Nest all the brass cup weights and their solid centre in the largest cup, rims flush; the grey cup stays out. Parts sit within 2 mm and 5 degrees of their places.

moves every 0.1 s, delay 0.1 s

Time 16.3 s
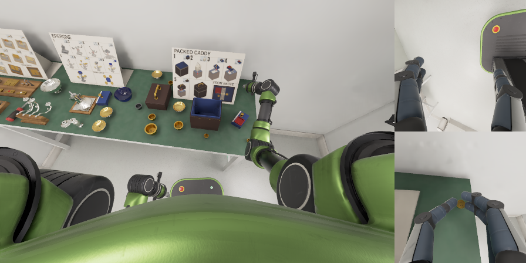C564 R589661420526559577596475487010t500486645i512510646m488515647e566637297 L440690257465593494593534483126t500575645i512426647m488426647e433619178 E497564

R495487434500512500500
R493490434500514500500
R490495434500515500500
R488498435500518499500
R485501435500519499500
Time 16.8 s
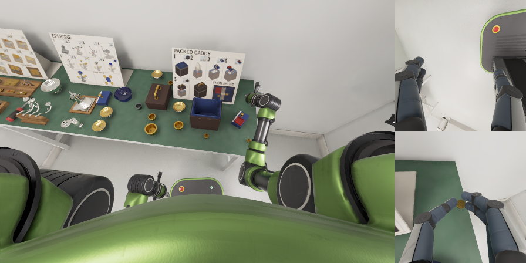C564 R587657393540559570592475469010t500486645i512510646m488515647e559647273 L440690257465593494593534483126t500575645i512426647m488426647e434619179 E497564

R484502436501520499500
R483502436501520500500
R483502436500520500500
R485503436500518500500
R486504436500515500500
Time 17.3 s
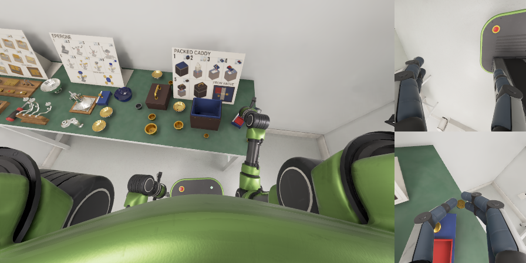C564 R581658365558559556579474444010t500486645i512510646m488515647e551650246 L440690257465593494593534483126t500575645i512426647m488426647e434619179 E497564

R488507436500511500500
R489509436500509500500
R491512440500508499500
R492514445500507499500
R494513456500506500500
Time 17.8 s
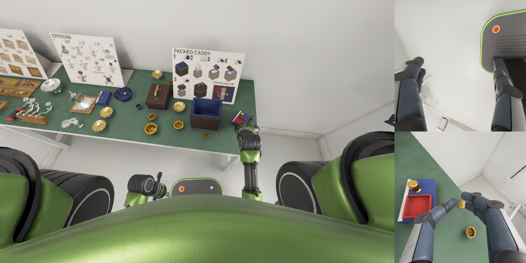C564 R576661339567558546569475433010t500486645i512510646m488515647e552644219 L440690257465593494593534483126t500575645i512426647m488426647e434619179 E497564

R495511467500504500500
R497507481
R499504491
hold
hold
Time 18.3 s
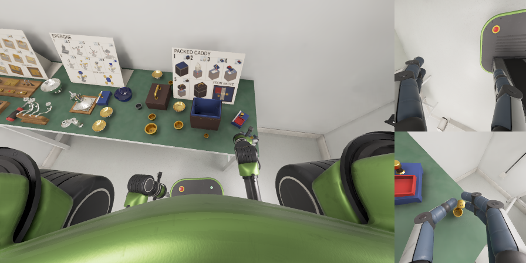C564 R574665328569558544566475430010t500486645i512510646m488515647e558637206 L440690257465593494593534483126t500575645i512426647m488426647e434619179 E497564

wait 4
R500500501
R500501502
hold
hold
hold
R497507499
R494514498
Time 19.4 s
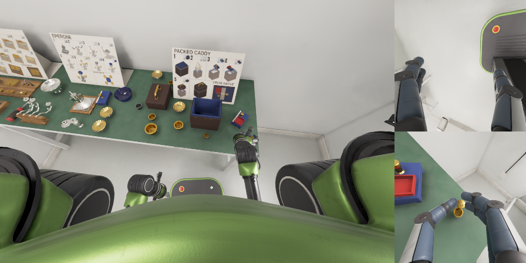C564 R574665328569558543566474430010t500486645i512510646m488515647e557638206 L440690257465593494593534483126t500575645i512426647m488426647e434619179 E497564

R494517497
R496515498
R498510499
hold
hold
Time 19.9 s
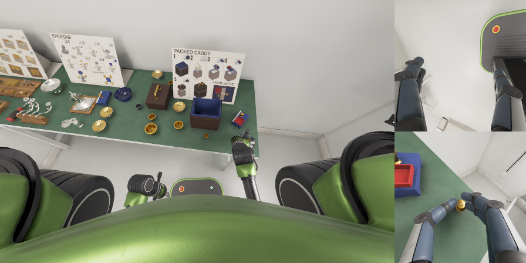C564 R573671327569558543566474430010t500486645i512510646m488515647e560637206 L440690257465593494593534483126t500575645i512426647m488426647e434619179 E497564

hold
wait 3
Rt500501500m500497499
Rt500501500m500499500
Rt500499500i500502500m500502500
Rt500497500i500503500m500503500
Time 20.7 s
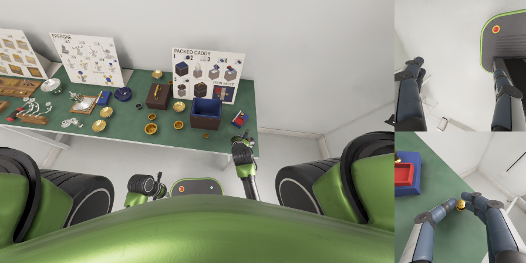C564 R573671327569558543566474430010t500485646i512510646m488516648e560637206 L440690257465593494593534483126t500575645i512426647m488426647e434619179 E497564

Rt500496500i500505500m500504500
Rt500493499i500509500m500506499
Rt500494499i500509500
Rt500496500m500503499
Ri500503501m500501500
